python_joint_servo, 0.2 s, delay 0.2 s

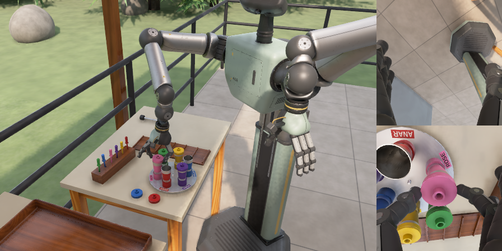R joints 104 18 -126 108 -61 -3 -138, 485 -113 129, 11 -10 -99, 70 -70 14, 46, tips 0 -33 145, 23 79 144, 0 30 146, -23 77 145. L joints 15 137 -6 125 -70 43 -146, 336 449 437, 0 0 -100, 0 -100 0, 126, tips 0 76 145, 23 -74 147, 0 -74 147, -23 -74 147. Torso joints 794. Base. Camera 974 967 974, -44 -74 -50, -86 50 1
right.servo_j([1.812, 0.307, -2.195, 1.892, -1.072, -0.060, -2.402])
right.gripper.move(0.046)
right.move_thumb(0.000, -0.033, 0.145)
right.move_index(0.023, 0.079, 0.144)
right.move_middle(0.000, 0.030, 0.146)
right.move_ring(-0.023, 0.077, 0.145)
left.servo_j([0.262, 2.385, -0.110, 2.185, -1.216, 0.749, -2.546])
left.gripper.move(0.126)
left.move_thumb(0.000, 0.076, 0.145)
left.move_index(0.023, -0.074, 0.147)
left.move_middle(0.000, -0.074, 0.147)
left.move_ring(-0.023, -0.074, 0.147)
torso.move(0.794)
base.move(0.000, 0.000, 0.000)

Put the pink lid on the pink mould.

right.servo_j([1.789, 0.369, -2.193, 1.847, -1.014, 0.010, -2.501])
right.gripper.move(0.031)
right.move_thumb(0.000, -0.027, 0.144)
right.move_index(0.023, 0.079, 0.145)
right.move_middle(0.000, 0.021, 0.144)
right.move_ring(-0.023, 0.078, 0.145)
